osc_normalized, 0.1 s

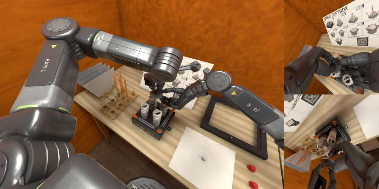R 436 147 1025, -17 97 -15, -5 -16 -99, 20, tips 15 29 124, 24 64 125, 6 64 125, -10 41 64, -22 40 57. L 429 176 1043, 0 0 -100, -77 -64 0, 6, tips 15 -34 124, 24 -54 125, 7 -57 126, -10 -42 58, -21 -41 52. Base. Head 30 43. Camera 81 43 1393, 60 37 -71, 50 -86 -2

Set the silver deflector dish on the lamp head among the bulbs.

[0.002, -0.013, 0.003, 0.000, 0.000, 0.000, 0.59, 0.000, 0.000, 0.000, 0.000, 0.000, 0.000, 0.000, 0.000, 0.000, 0.000, 0.000, 0.007, 0.000, 0.000, 0.000, 0.000, 0.000, 0.000, 0.000, 0.000, 0.000, 1.00, 0.000, 0.000, 0.000, 0.000, 0.000, 0.000, 0.000, 0.000, 0.000, 0.000, 0.000, 0.000, 0.000, 0.000, 0.000, 0.000, 0.000, 0.000, 0.000, 0.000]
